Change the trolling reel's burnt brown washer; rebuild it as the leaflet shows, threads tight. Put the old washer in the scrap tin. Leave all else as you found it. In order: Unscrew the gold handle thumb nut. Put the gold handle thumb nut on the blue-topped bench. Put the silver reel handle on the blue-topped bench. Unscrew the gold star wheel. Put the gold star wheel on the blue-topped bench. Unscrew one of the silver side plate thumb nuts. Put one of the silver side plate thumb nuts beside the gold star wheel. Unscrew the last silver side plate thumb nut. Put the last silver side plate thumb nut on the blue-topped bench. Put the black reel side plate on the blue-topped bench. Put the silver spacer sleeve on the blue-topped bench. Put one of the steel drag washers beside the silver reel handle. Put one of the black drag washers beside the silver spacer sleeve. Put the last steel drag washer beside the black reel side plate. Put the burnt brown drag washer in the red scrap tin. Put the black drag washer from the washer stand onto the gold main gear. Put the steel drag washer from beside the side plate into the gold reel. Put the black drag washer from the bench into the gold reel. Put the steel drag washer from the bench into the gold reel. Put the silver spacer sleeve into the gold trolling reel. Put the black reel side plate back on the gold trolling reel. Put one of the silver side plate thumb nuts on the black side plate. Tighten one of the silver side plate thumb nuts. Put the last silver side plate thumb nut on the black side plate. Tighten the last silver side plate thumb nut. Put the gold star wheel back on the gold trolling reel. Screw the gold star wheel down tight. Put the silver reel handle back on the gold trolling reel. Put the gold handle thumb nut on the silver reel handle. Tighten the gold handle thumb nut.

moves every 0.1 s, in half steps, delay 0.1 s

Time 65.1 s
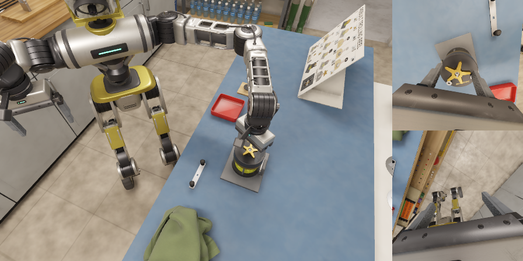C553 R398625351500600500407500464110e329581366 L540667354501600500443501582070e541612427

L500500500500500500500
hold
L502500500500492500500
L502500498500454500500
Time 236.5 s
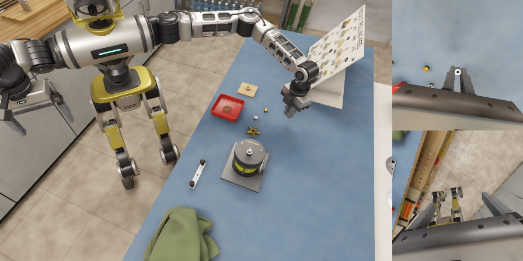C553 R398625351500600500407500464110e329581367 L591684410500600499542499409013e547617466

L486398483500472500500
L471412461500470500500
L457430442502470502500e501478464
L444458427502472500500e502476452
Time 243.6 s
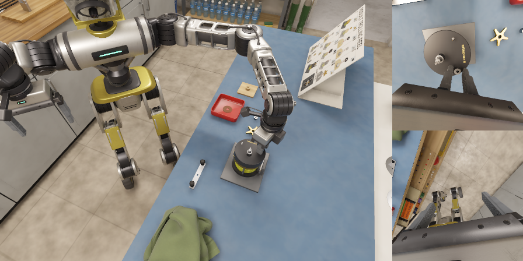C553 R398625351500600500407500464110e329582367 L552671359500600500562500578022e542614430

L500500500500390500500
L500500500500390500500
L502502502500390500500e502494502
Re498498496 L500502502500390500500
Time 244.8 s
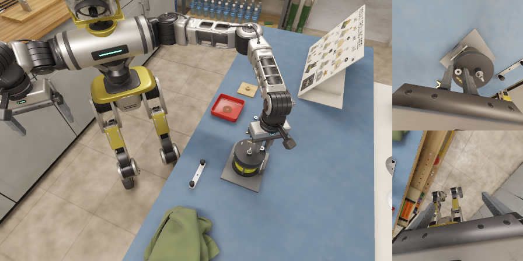C553 R398625351500600500407500464110e329582366 L552671359500600500404500471022e542613431

L500502500500390500500e500498502
L498502498500390500500
L498500498500390500500
L500500500500390500500e500498502
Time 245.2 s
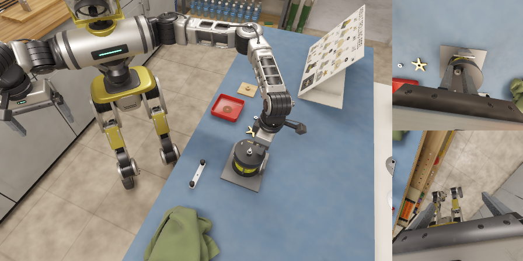C553 R398625351500600500407500464110e329582366 L551671359500600500458500409022e542612430

L500500500500390500500
L500500498500390500500
L500502498500390500500e498492496
L500500498500390500500
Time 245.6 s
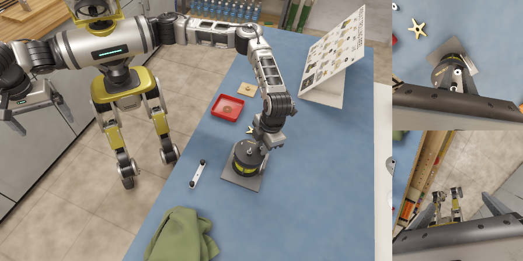C553 R398625351500600500407500464110e329582366 L552672359500600500550500413022e542612430

L500498498500390500500
L500502500500414500500
L500502500500460500500
hold
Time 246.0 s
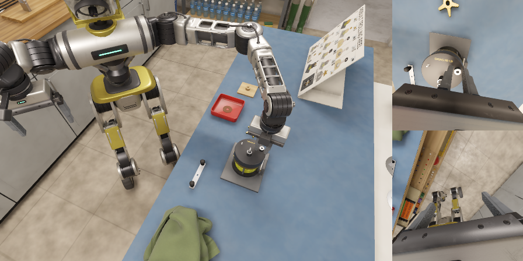C553 R398625351500600500407500464110e329582366 L552672358500600500590500456022e542612430

hold
L500500500500500500486
hold
hold
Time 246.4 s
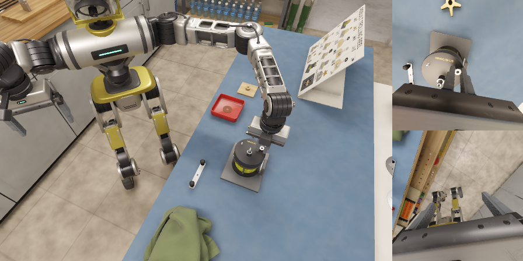C553 R398625351500600500407500464110e329582366 L552671358500600500590500457013e542612430

hold
L502500500500508498500
L500500500500548500500
L500500502500588500500e500496502
L500500502500606500500
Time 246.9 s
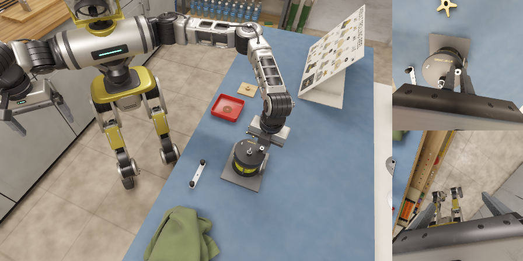C553 R398625351500600500407500464110e329582366 L552671358500600500582500443013e542612430

L500500502500610500500
L502500502500610500500
L502500502500610500500e502502504
L502500502500610500500
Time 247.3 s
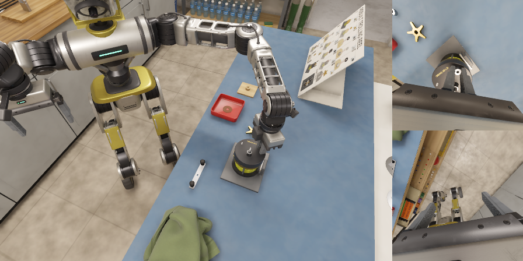C553 R398625351500600500407500464110e329582366 L551671359500600500513500401013e542613430

L502500500500610500500
L502500500500610500500e500500504
L502500500500610500500
L502500500500610500500
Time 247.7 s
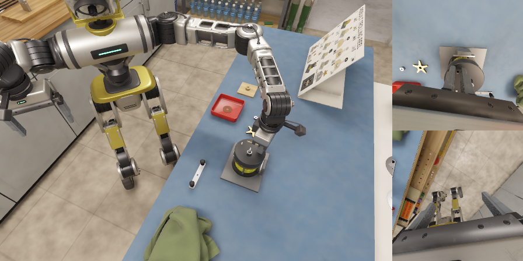C553 R398625351500600500407500464110e329582366 L551672359500600500435500424013e542613431

L502500500500610500500e500498502
L502500500500610500500
L502500498500610500500
L502500498500610500500
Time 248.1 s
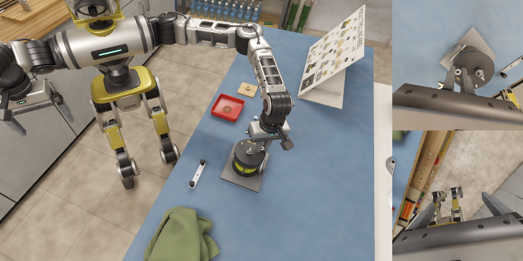C553 R398625351500600500407500464110e329582366 L552672359500600500400500499013e542613431

L502500498500610500500e498498498
L502500498500610500500
L502500498500610500500
L500500498500610500500e500498500
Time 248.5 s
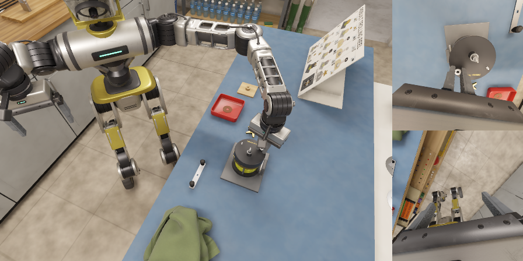C553 R398625351500600500407500464110e329583367 L552672359500600500433500574013e542614430

L500500498500610500500
L500500498500610500500
L500500498500610500500
L500500498500610500500e500500502
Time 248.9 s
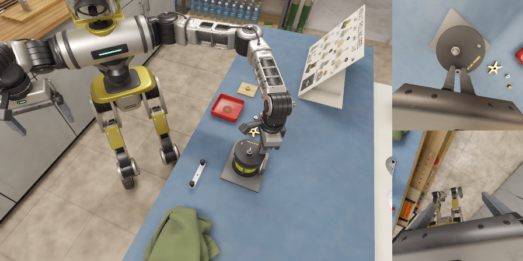C553 R398625351500600500407500464110e329582366 L552672359500600500511500599013e542614430

L500500500500610500500
L500500500500610500500
L500500500500602500500e500500502
L500500500500564500500
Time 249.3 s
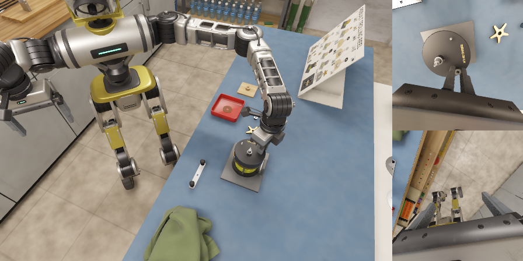C553 R398625351500600500407500464110e329581366 L552672358500600500581500558013e542615430

L500500500500522500500
hold
hold
L500500500500500500510
